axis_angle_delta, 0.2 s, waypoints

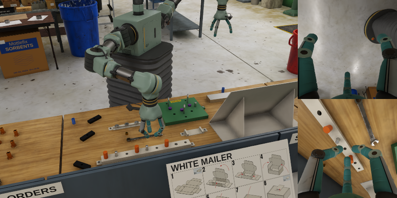R 450 -575 93, -1 0 -100, 25 97 0, 26, tips 0 -21 147, 18 10 147, -18 10 146. L 375 475 235, 0 0 -100, 0 -100 0, 142, tips 0 82 147, 71 -41 147, -71 -41 147. Base. Camera 916 -1309 788, -46 72 -52, 85 52 -3

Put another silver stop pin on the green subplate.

right position: -0.3 -2.8 -0.6; rotation: -0.99 -0.11 0.01 0.3; gripper: 2.6; thumb: 0.0 0.0 0.0; index: 0.0 0.0 -0.1; middle: 0.1 0.0 0.0
left position: 0.0 0.0 0.0
base: 0.0 0.0 0.0
